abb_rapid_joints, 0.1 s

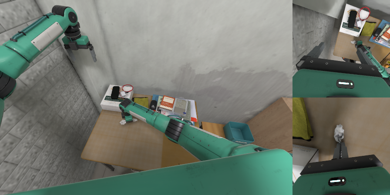R joints 41 -7 -59 44 32 -74 128, 602 55 17, 0 1 -100, -99 -11 -1, 3. L joints 87 26 -75 57 79 -100 18, 773 249 473, 1 1 -100, -20 -98 -1, 110. Torso joints 813. Base. Head -8 50. Camera 133 -9 858, 63 -9 -77, -15 -99 0
T_ROB_R: MoveAbsJ [40.8,-6.6,-59.0,43.9,32.3,-74.3,127.9], vmax, fine, tool0;
T_ROB_R: g_MoveTo 3.4;
T_ROB_L: MoveAbsJ [87.4,25.9,-74.7,56.7,79.3,-100.3,17.7], vmax, fine, tool0;
T_ROB_L: g_MoveTo 110.0;
Set_torso [812.7];
Set_base [0.0,0.0,0.0];
Set_head [-8.3,50.4];

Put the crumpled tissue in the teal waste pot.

T_ROB_R: MoveAbsJ [40.8,-6.5,-59.0,44.3,32.3,-74.6,128.0], vmax, fine, tool0;
T_ROB_R: g_MoveTo 5.8;
Set_base [0.1,0.0,0.0];
